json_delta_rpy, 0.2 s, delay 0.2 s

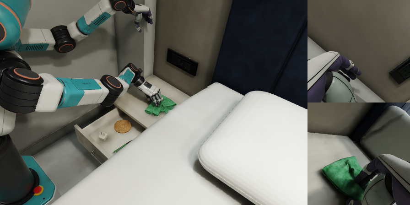R 754 -151 142, 8 -22 -97, 33 -91 23, 34, tips 15 23 122, 21 72 123, 4 72 122, -12 72 120, -27 75 107. L 819 0 512, 26 0 -97, -97 0 -26, 60, tips 15 -10 122, 21 -85 123, 4 -85 123, -12 -86 120, -27 -87 105. Camera 28 -778 1035, 55 48 -69, 69 -73 4

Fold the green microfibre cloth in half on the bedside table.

{"right": {"position": {"x": 0.3, "y": 0.9, "z": -1.7}, "grip": 0.37}}
